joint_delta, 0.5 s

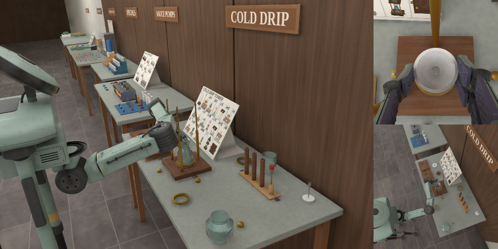R joints 16 105 -89 97 -105 85 83, 780 289 164, 50 0 -87, -1 -100 0, 55. Torso joints 600. Base. Camera 251 -1097 854, 35 86 -38, 91 -40 -7

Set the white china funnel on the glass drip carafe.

R500496495504495497505490 B500500500
